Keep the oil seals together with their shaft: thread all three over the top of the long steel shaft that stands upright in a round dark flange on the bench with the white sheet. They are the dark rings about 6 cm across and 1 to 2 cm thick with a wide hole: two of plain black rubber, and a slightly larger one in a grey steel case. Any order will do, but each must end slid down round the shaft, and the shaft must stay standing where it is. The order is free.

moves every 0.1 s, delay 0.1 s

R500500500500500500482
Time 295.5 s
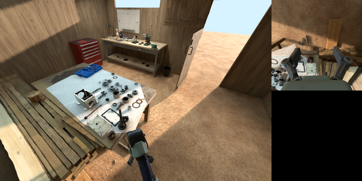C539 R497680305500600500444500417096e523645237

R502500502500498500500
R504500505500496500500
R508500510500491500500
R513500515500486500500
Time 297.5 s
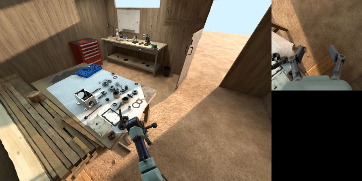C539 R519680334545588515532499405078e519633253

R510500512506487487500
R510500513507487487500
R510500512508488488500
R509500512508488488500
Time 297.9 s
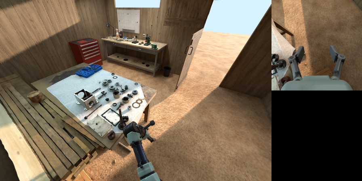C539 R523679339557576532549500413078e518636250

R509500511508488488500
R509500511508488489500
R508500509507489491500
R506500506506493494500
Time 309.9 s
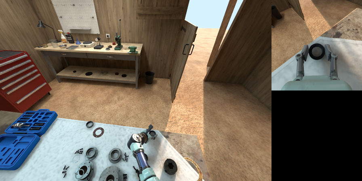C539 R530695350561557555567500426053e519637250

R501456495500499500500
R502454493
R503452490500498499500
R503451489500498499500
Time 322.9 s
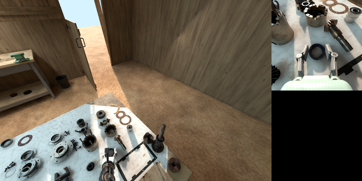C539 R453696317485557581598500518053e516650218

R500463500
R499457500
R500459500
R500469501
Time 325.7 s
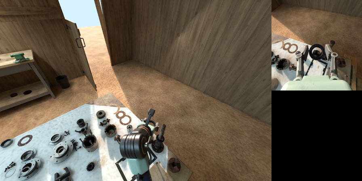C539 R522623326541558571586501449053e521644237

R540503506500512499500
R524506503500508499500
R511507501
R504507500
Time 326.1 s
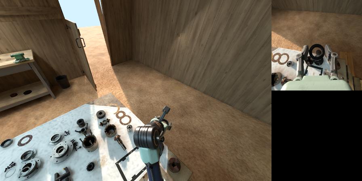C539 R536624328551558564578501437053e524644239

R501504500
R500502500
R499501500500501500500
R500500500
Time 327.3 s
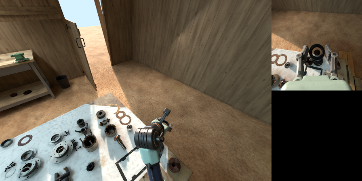C539 R537628328552557563577500436053e525645237

R500518500
R500524499
R500529499
R500532499
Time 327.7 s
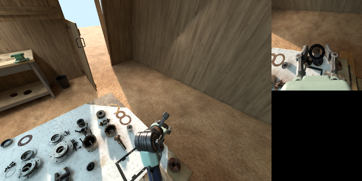C539 R537636328552557563577500436054e526648233

R500532500
R500534500
R500534500
R500530500
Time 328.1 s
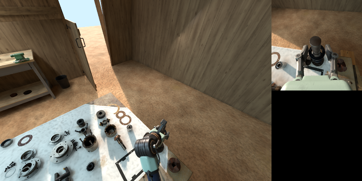C539 R537651328552557563577500436054e529651225

R499528499
R499522499
R500517500
R500510500
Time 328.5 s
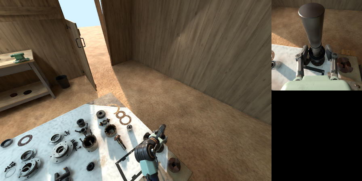C539 R537662328552557563577500436054e530652222

R500506500
hold
hold
hold
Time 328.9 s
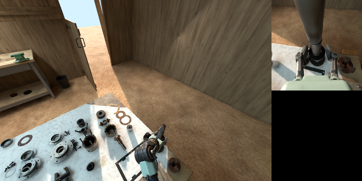C539 R537664328552557563577500436055e530652221

hold
R500500500500500500524
hold
hold
hold
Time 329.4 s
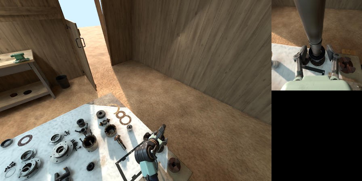C539 R537664328552557563577500436067e530652221

hold
hold
R499500499
R495498494
R490495488
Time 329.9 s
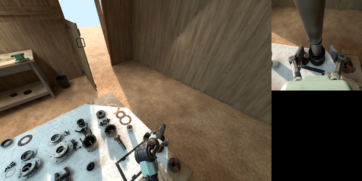C539 R537664327552557563577500436079e530652220

R481492478
R472490473500499500500
R465492481500495500500
R462495497500492500500
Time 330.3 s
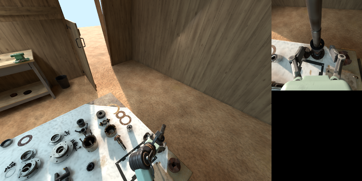C539 R529661320551557564578500437079e529653217

R461499517499488500500
R459501530499485500500
R458503537500483500500
R457504538500482500500
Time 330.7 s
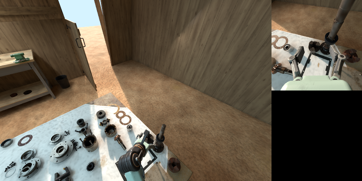C539 R513660324541558571587500450079e525652220

R458505537500482501500
R457505538500482501500
R459505537501482501500
R459505536501482501500
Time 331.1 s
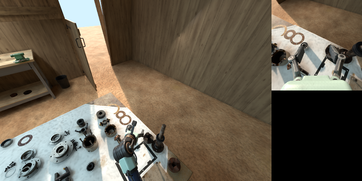C539 R493663342520558579597499475079e518646233

R460505536500483501500
R463504534500484500500
R472503525500487500500
R482503516500491501500
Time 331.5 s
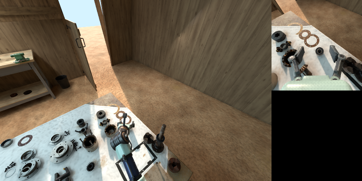C539 R479665355504557582600499496079e514641241

R491501508
hold
hold
hold
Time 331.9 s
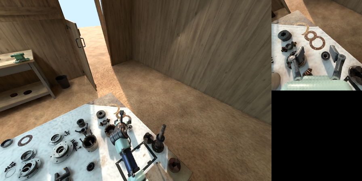C539 R474665359497558582600500503079e512638245

hold
B503498503
B508494509
R499500501 B514489516
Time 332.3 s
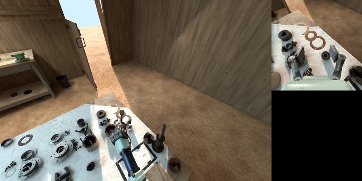C539 R474665359497558582600500503079e512638245

B520485523
B525481529
B531477535
B536473540
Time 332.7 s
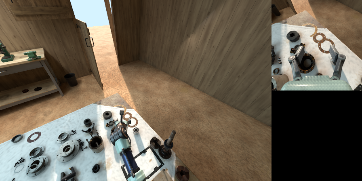C539 R474665359497557582600500503079e512638245

B540470545
B544468550
B549466555
B552464558
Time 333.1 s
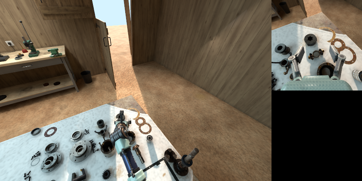C539 R474665359497557582600500503079e512638245

B555461561
B557460563
B561458567
B561458568
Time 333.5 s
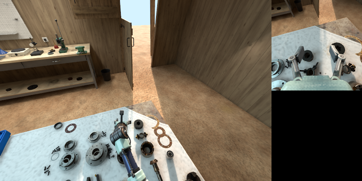C539 R474665359497557582600500503079e514638242

B562457569
B562458569
B562458569
B559459565
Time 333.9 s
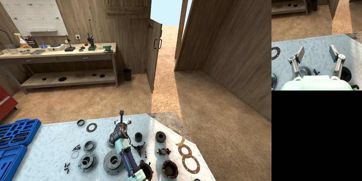C539 R473665359497557582600500503079e512638245

B557460563
B554462561
B552463559
B549465555
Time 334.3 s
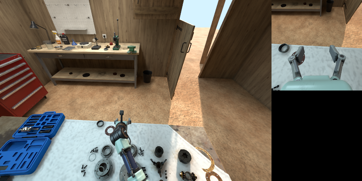C539 R474665359497557582600500503079e512638245

B545468550
B540471545
B536474541
B531477535
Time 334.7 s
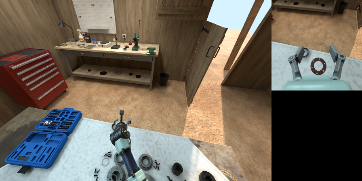C539 R474665359497557582600500503079e512638245

B526481529
B519485522
B513490516
B508494510
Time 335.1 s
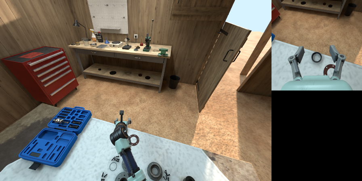C539 R474665359497557582600500503079e512638245

hold
hold
hold
hold
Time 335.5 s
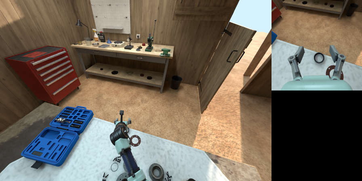C539 R474665359497558582600500503079e512638245

hold
hold
R501506500
R501515500
R503527500
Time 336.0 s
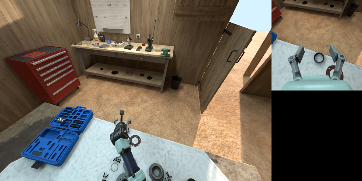C539 R474666359497557582600500503079e512638245

R504536499
R504541499
R503540499
R502537500
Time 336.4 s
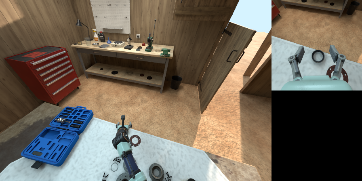C539 R475680359497557582600500503079e513638245

R502531500
R501523500
R500517500
R500511500
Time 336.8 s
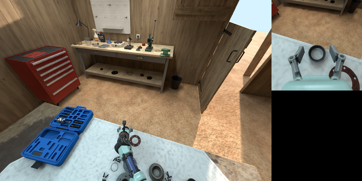C539 R476693359497557582600500503079e512636247

R500506500
R500503500
hold
hold
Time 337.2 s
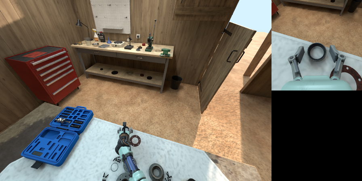C539 R476697359497557582600500503079e511634249

R500500500500500500477
hold
hold
hold
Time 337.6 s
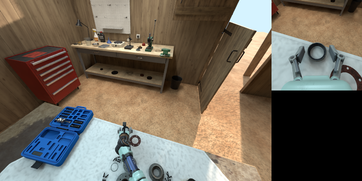C539 R476697359497557582600500504072e511634249

hold
hold
R500500500500500500495
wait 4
R500493500
R500484500
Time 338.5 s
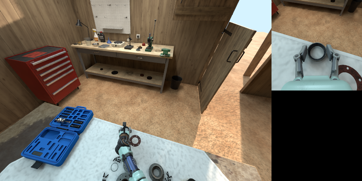C539 R476696359497557582600500503060e511634249

R501471499500501500500
R504458498500502500500
R509451494500504499500
R515448491501507499500
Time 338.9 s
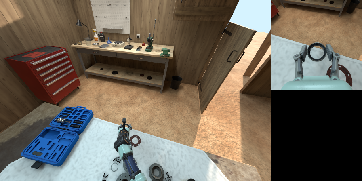C539 R477682358498558582600500502060e513638245

R520448488501510500500
R523449487500512500500
R524450486500513500500
R524449486500514499500
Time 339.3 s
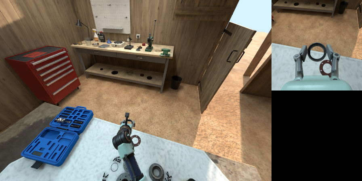C539 R486659352511558581599501486060e516642239

R525450485500514499500
R526450485500514499500
R528453484500515499500
R530453482500516500500
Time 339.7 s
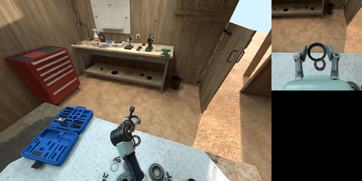C539 R496640346524557578595500470060e515641240

R531459481500517500500
R531465481500516499500
R526475485500514499500
R518485490500510499500
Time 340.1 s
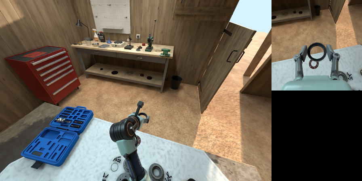C539 R509624338541558570586500449060e513638244

R509493495500506499500
hold
R501500500
hold
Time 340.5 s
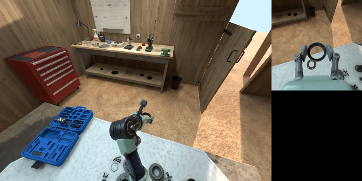C539 R511622336546557568583500445060e513638245

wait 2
B499501498
B495504493
B489508485
B484512477
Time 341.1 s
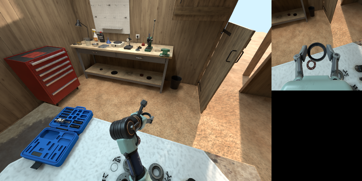C539 R511622337546557568583500445060e513638245

B479516469
B473521461
B468526453
B464529446
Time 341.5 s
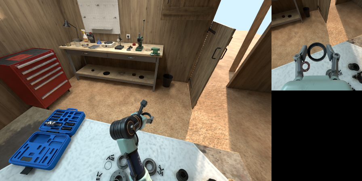C539 R511622337546557568583500445060e515638243

B461532441
B457536435
B453539430
B450541425
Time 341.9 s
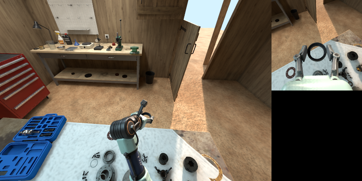C539 R512622337546557568583500445060e513638245

B449543422
B446546418
B444548415
B444548414
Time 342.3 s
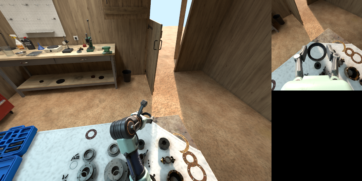C539 R511622336545557568583500445060e516638242

B444549414
B444549414
B444549414
B446547417
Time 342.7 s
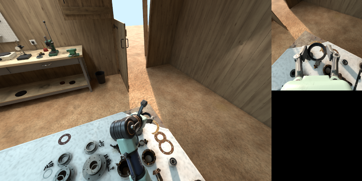C539 R512622337545557568583500445060e513638245

B448544421
B449543422
B452541426
B454538430
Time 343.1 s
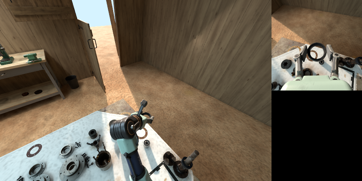C539 R512622336545557568583500445060e513638245

B458534437
B461532442
B466528450
B470524455
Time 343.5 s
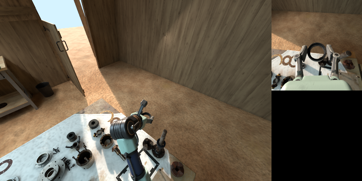C539 R512622336545557568583500445060e514638243

B474520462
B480515470
B485511478
B491507486
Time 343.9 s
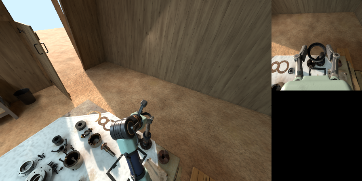C539 R511622336545557568583500445060e513638244

hold
hold
hold
hold
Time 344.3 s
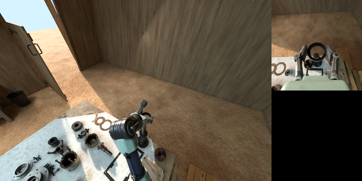C539 R511622336546557568583500445060e513638245

hold
R499501499
R497503498
R496507498
R496511498
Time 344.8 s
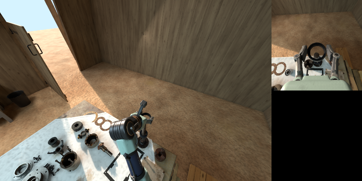C539 R511623336546557568583500445060e513638244

R497513499
R498514499
R500514500
R500516500500500501500
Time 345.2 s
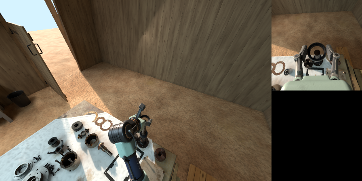C539 R510628336546557568583499445060e513640242

R500519500
R500524500
R500529500
R500532500
